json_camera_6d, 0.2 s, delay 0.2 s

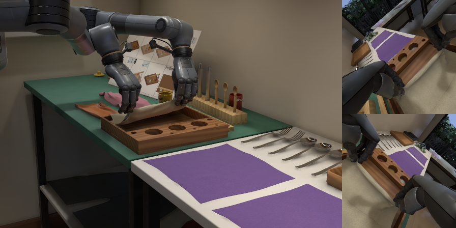R -128 -19 1384, -7 91 40, 66 34 -66, 0, tips 14 45 122, 24 50 125, 6 49 125, -13 48 121. L 25 -44 1470, -12 91 41, -34 -42 84, 0, tips 16 -39 125, 24 -53 125, 6 -52 126, -13 -47 121. Base. Camera 1264, 2 -96 -29
{"right": {"position": [-0.128, -0.019, 1.384], "rotation": [0.744, -0.222, 0.630, 0.665, 0.343, -0.663], "gripper": 0.000, "thumb": [0.014, 0.045, 0.122], "index": [0.024, 0.050, 0.125], "middle": [0.006, 0.049, 0.125], "ring": [-0.013, 0.048, 0.121]}, "left": {"position": [0.025, -0.044, 1.470], "rotation": [-0.934, 0.040, -0.354, -0.337, -0.421, 0.842], "gripper": 0.000, "thumb": [0.016, -0.039, 0.125], "index": [0.024, -0.053, 0.125], "middle": [0.006, -0.052, 0.126], "ring": [-0.013, -0.047, 0.121]}, "base": [0.000, 0.000, 0.000]}

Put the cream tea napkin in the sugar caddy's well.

{"right": {"position": [-0.118, 0.003, 1.374], "rotation": [0.744, -0.224, 0.629, 0.663, 0.361, -0.656], "gripper": 0.000, "thumb": [0.022, 0.078, 0.102], "index": [0.022, 0.027, 0.112], "middle": [0.006, 0.036, 0.118], "ring": [-0.013, 0.048, 0.121]}, "left": {"position": [0.036, -0.023, 1.459], "rotation": [-0.934, 0.043, -0.354, -0.336, -0.436, 0.835], "gripper": 0.000, "thumb": [0.024, -0.082, 0.101], "index": [0.022, -0.030, 0.113], "middle": [0.006, -0.036, 0.117], "ring": [-0.013, -0.047, 0.121]}, "base": [0.000, 0.000, 0.000]}
